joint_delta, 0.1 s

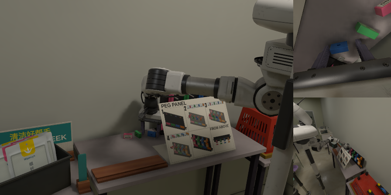R joints -30 91 116 77 81 59 -165, 832 -75 18, 5 -9 -99, 86 50 0, 66. Torso joints 629. Base. Camera -145 892 702, 68 -65 -34, -68 -73 4

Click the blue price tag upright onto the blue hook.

R500500500500501500500460 B500500500
